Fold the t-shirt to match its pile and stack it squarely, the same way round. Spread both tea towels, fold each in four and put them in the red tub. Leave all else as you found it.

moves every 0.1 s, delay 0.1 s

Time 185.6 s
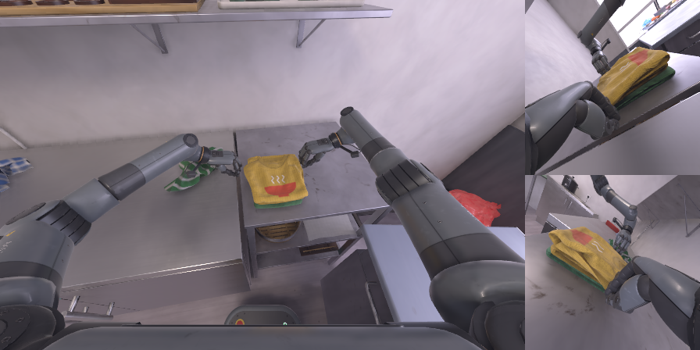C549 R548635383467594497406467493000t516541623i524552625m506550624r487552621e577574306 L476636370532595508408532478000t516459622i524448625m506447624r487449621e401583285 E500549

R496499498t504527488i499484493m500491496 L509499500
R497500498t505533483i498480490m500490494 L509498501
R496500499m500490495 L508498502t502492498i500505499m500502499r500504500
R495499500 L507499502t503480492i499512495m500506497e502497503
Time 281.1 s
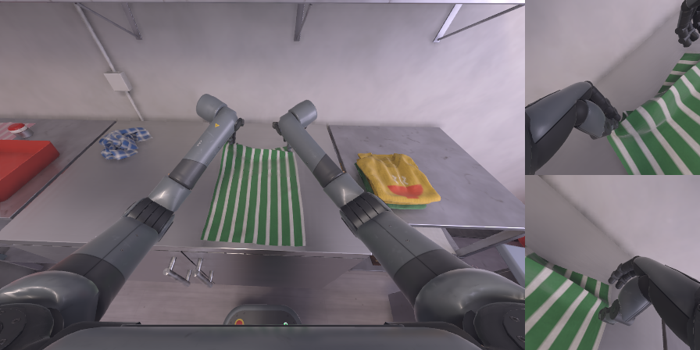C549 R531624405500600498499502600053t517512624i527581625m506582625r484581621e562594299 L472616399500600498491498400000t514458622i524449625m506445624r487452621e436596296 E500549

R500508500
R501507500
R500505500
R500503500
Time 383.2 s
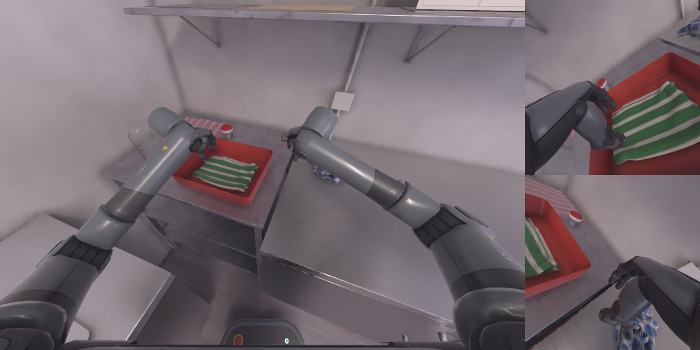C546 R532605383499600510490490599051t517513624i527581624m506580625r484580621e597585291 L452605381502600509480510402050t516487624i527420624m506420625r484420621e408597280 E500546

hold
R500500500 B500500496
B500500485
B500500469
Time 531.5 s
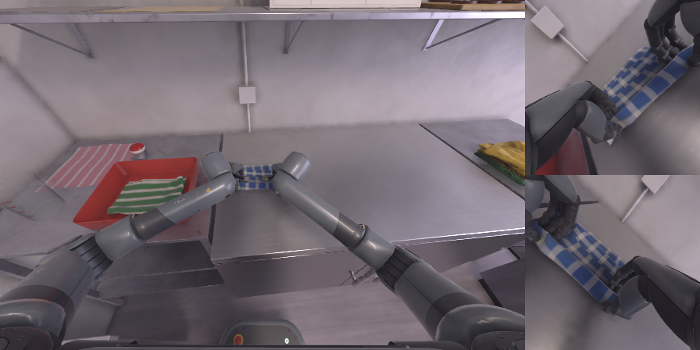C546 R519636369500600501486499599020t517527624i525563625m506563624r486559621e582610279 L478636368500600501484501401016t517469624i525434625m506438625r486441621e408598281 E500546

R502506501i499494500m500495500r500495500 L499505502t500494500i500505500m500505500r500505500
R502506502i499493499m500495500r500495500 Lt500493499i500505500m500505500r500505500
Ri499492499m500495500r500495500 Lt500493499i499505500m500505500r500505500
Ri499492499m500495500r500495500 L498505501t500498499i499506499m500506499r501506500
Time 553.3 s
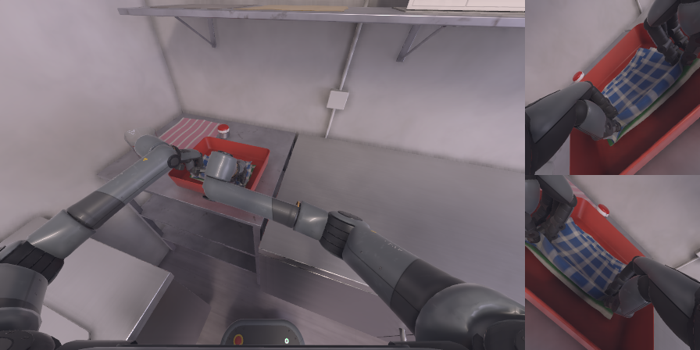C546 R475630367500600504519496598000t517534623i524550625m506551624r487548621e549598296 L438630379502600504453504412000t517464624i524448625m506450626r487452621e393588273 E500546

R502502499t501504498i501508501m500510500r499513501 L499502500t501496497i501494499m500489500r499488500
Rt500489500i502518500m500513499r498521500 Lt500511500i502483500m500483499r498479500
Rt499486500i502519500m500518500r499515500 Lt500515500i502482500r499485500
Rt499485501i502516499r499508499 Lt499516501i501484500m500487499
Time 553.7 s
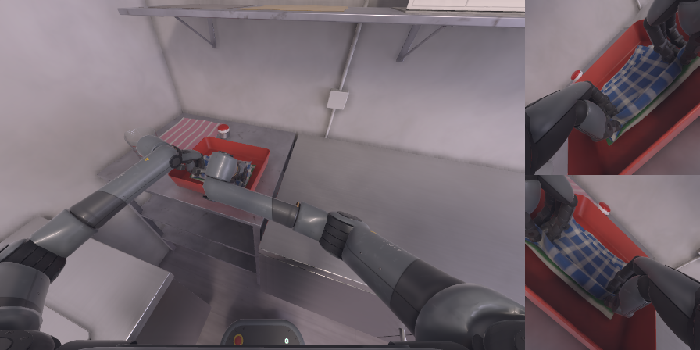C546 R476631367500600504519496598006t518536622i524557625m506559624r486560622e549598296 L437631380501600503453503412005t517464622i524442624m506441625r486441621e394588273 E500546

Rt500494501i501507500m500507501r500505500 L500500500t500507501i501494500m500494500r500495500
R500500500i500501500 Lt500502500i500499500
Ri500499500 Lr500497500
Rt500501500r500501500 Lt500499500i500501500
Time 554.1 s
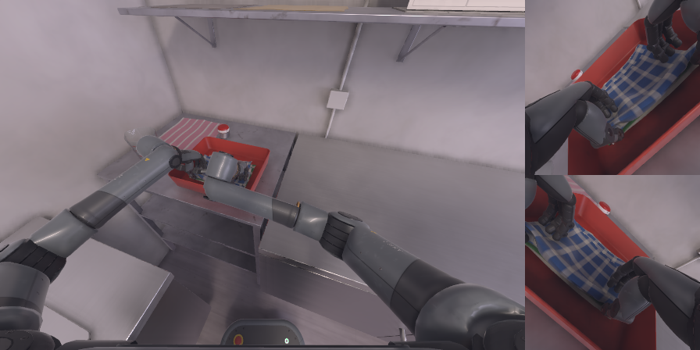C546 R476631367500600503519497598033t517522624i526572625m506571625r485570621e549598296 L437631380501600503453503412033t517478624i526428625m506429625r485430621e394588273 E500546

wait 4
L501500500
hold
hold
hold
R500502500 L500501501
R501504501 L501503501
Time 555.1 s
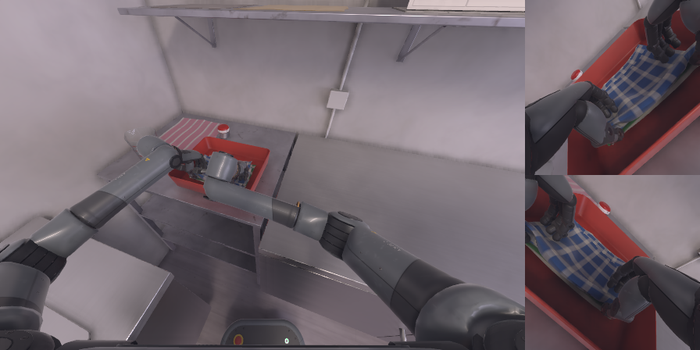C546 R476631367500600503519497598032t517523624i526571625m506571625r485571621e549598296 L437631380501600503453503412031t517477624i526429625m506429625r485429621e394588273 E500546

R501505502 L501505502
R501505502 L501506502500500499500
R501505501 L501505502
R501504501501500500500 L501505501
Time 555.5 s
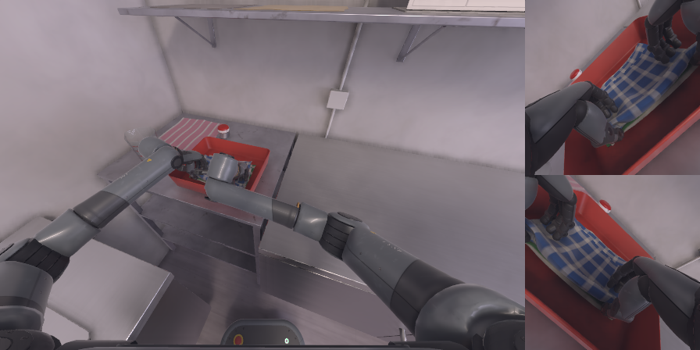C546 R476633368500600503519497598032t517523624i526571625m506571625r485571621e549598295 L438633381502600503453503412031t517477624i526429625m506429625r485429621e395589274 E500546

hold
R500501501 L500502500501500500500
hold
hold
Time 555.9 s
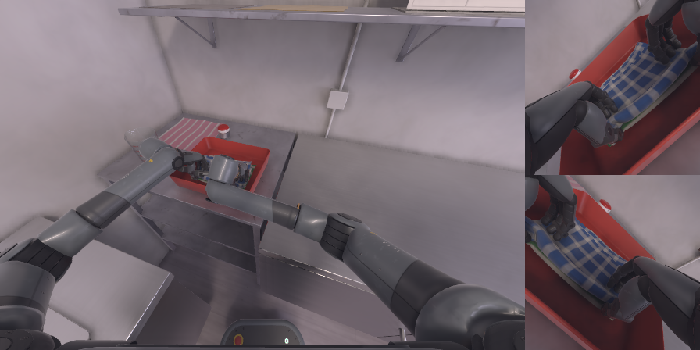C546 R476634368500600504519496598031t517523624i526570625m506570625r485571621e549598295 L438634381502600504453504412031t517477624i526429625m506430625r485429621e395589274 E500546

R501500500 Lm500499500
hold
R501501501t500498500i500503500m500504500r500503500 L501501501t500503500i500497500m500497500r500498500
R500501502 L500501501m500496500
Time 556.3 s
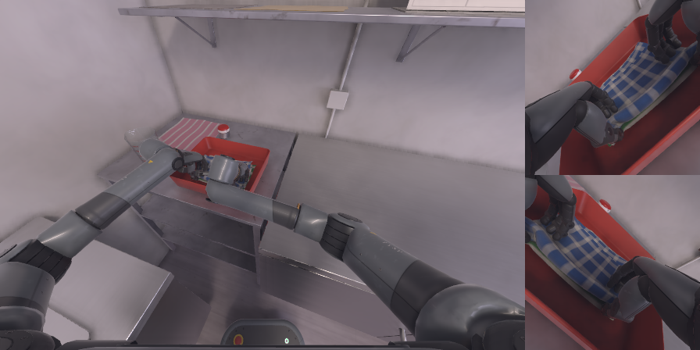C546 R476634368500600504519496598031t517523624i526570625m506570624r485571621e549599295 L438634381502600504453504412031t517477624i526429625m506429625r485429621e395589274 E500546

R500501502t500495500i500505500m500507500r500505500 L500502502t500506500i501494500m500494500r500495500
R501501503m500506500 L501502503t500505499m500494500
R502501503t500495500i500504500m500507500r500504500 L502501503t500505500i501494500m500493500r500496500
R502501503i500503500m500506501 L502501503i501494500m500493500r500497500
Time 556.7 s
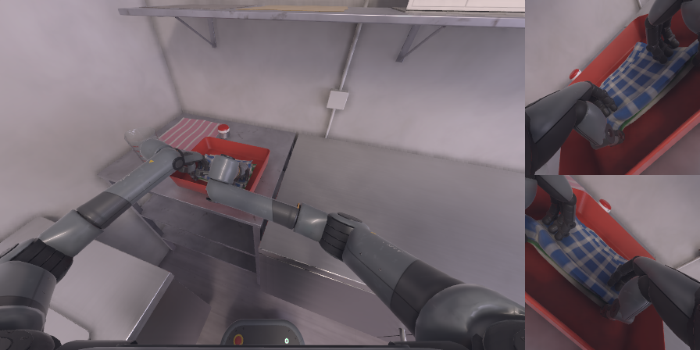C546 R476634369500600504519496598040t517519624i526575625m506576624r485575621e549598295 L438634382502600504453504412041t517482624i526425625m506425624r485425621e396590274 E500546

R501501503t500496500i500505500m500507501r500504500 L501501503t500504500i501493500m500492500r500495500
R501501503t500496500i500505500m500506501 L501501503i501494500
R500501503t500495500i501506500m500507500r500505500 L501501503t500504500i501493500m500493500r500495500
R500501503i500503500m500506500 L501501503
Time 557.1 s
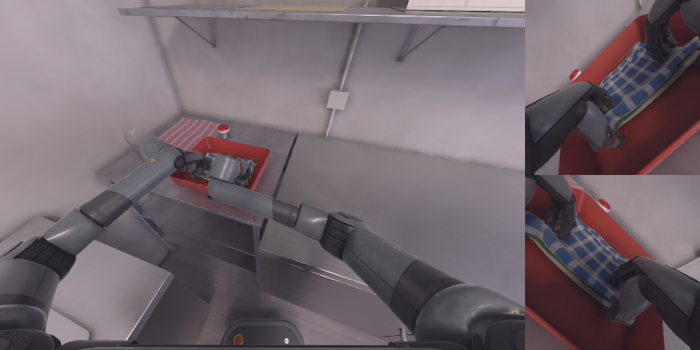C546 R477634370500600504519496598049t517515624i526579625m506581625r485579621e549598296 L438634383502600504453504412051t517486624i527419625m506418624r485421621e396590275 E500546

R500501503m500505500 L501501503
Lm500498501
Rm500501500 L500501501i500500499m500500501
Li500501500
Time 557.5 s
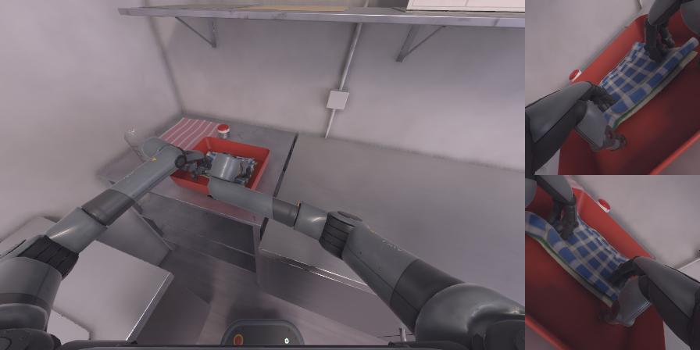C546 R477634371500600504519496598058t517511624i527583625m506586624r484583621e549598296 L439634384502600504453505412059t516489624i527414624m506414624r484417621e397590276 E500546

Rm500500501 Lm500501501
Rm500499501 Li500503501m500501501
Lm500502500
Rm500498500 Li500503500m500502500
R500501501
Rm500498500 Li500502500
Rm500498500 Lm500502500
R500498500t500501500i500499500m500499500r500498500 L500498500
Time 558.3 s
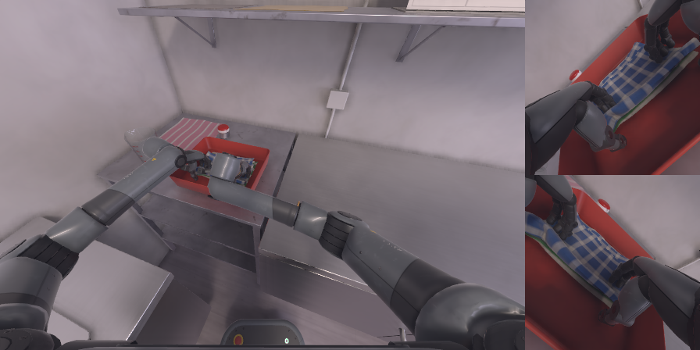C546 R477634371501600504519496598057t517511624i527583625m506584625r484583621e549598296 L439634384502600504453505412056t516489624i527417625m506416625r484417621e397590276 E500546

R500492500t500505500i500497500m500499500r500495500 L500493500m500502500
R500486501t500501500i500499500r500498500 L500486501t500498500i500501500m500501500r500503500
R500481501m500498500r500501500 L500480502t500499500m500501500r500501500
R501478501e501491507 L501477502t500498500i500501500r500504500
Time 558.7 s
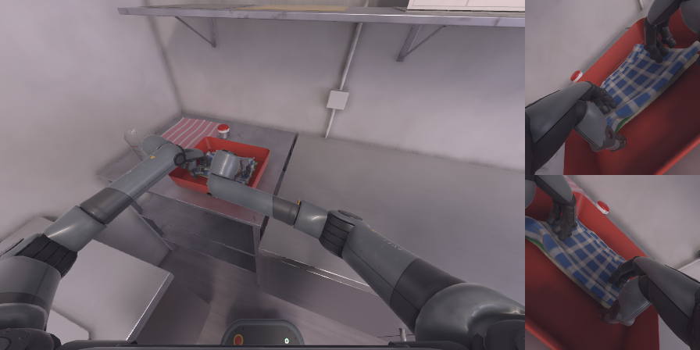C546 R477631371500600504519496598053t517513624i527581625m506583625r485579621e549597296 L439631384502600504453504412055t516489624i527418625m506418625r484417621e396589276 E500546

R501477502e501490508 L502476503t500499500r500500499
R502477504 L502477504r500499500
R502478506 L502478506
R503480507e503485510 L502480507r500499500
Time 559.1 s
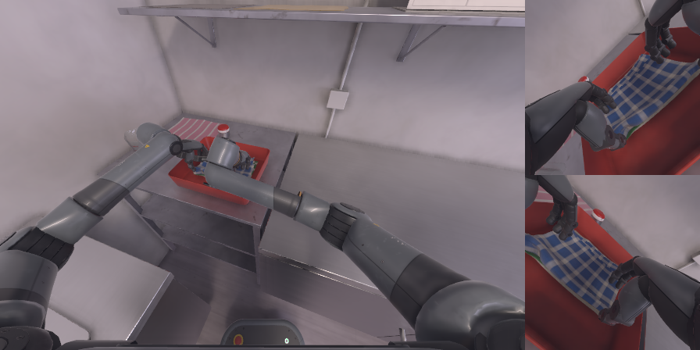C546 R477621372500600504519496598053t517512624i527582625m506582625r484582621e549593299 L439621385502600504453504412053t517488624i527419625m506418625r484419621e396585279 E500546

R503484507i500499500e505483511 L503484507
R503489505e502489507 L503489505
R501495502
hold
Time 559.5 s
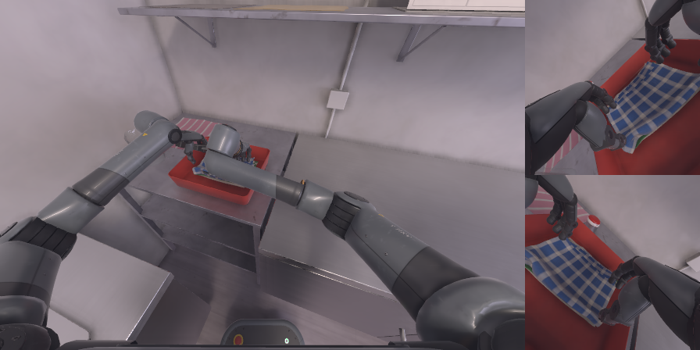C546 R478615375500600504519496598053t517512624i527582625m506582625r484582621e550588303 L440615388502600504453504412053t517488624i527419625m506418625r484418621e397582282 E500546

hold
L499500499
hold
hold
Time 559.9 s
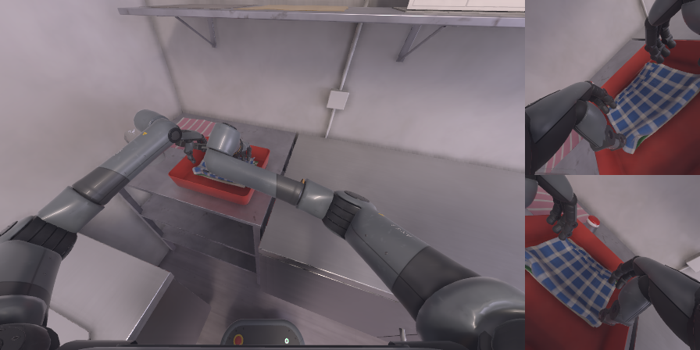C546 R479614375500600504519496598053t517512624i527581625m506582625r484582621e551587303 L440614388502600504453504412053t517488624i527419625m506418625r484418621e397582282 E500546

hold
R503493499t500498500i500502500m500501500r500501500e506494504 L500494499t500502500i500498500m500499500r500499500
R505487498501500500500t500497500i500503500m500503500r500503500e511489507 L499488498501499499500t500503500i500497500m500498500r500497500
R507483496502499500500t500497500i500503500e512491506 L500484497502498499500t500504500i500497500m500497500
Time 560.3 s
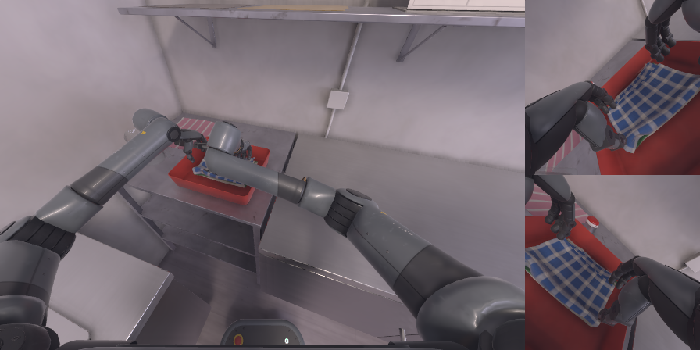C546 R479612375500600505519495598054t517511624i527582625m506582625r484582621e552586303 L440612387502600504453504412054t517488624i527418625m506418625r484418621e397582282 E500546

R509482494502499499500i500502500 L500483496502497499500i500498500
R511480494502499499500t500496500i500504500m500504500r500504500 L499481496502497499500t500504500i500496500m500496500r500496500
R513480493502499500500t500497500i500503500m500503500r500503500 L498481495502497499500t500502500i500497500m500498500r500498500
R516482492502499500500t500495500i500505500m500505500r500505500 L498482494502497499500t500505500i500495500m500495500r500495500
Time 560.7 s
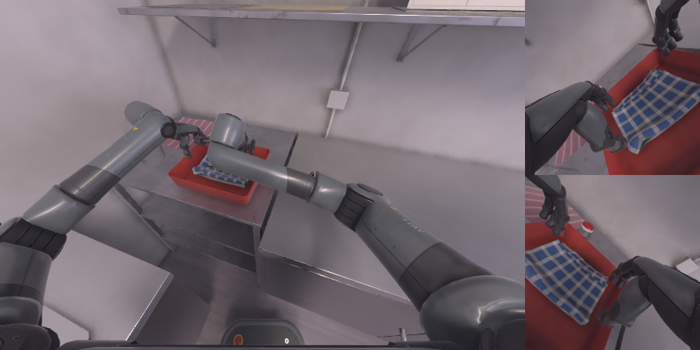C546 R484604373501600508517492598062t517508624i527586625m506586625r484586621e557584305 L440605386503600507457508410062t516493624i527414625m506414625r484414621e395580280 E500546

R519484491502498499500t500497500i500502500m500502500r500502500 L498482493502497499500t500503500i500498500m500497500r500498500
R522485489502497499500t500494500i501506500m500506500r499506500 L498483492503497499500t500506500i501495500m500494500r499494500
R525486487503497500500t500497500i500503500m500503500r500503500 L498483490503496499500t500503500i500498500m500497500r500497500
R529487485503497500500t500494500i501506500m500506500r499506500e531503493 L498484489503496499500t500506500i501494500m500494500r499494500
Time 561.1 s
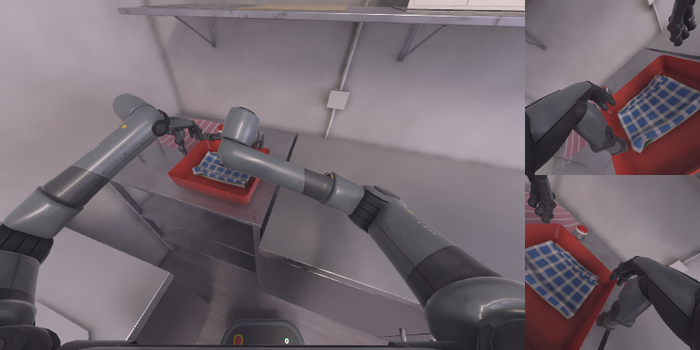C546 R492597368501599512514488598072t516503624i528591625m506591625r483591621e565585304 L439597383504599511462512408071t516497624i528409625m506409625r483409621e392579277 E500546

R532487484503496499500t500497500i500503500m500503500r500503500 L498484488503496499500t500503500i500497500m500497500r500497500
R535488483503496499500t500493500i501506500m500506500r499506500 L497485487503496499500t501506500i501493500m500494500r499494500
R537490482503497500500t501497500i500503500m500503500r500503500 L497486487503496499500t501503500i500497500m500497500r500497500
R539491481502497500500t501494500i501506500m500506500r499506500 L497488486503496499500t500506500i501494500m500494500r499494500
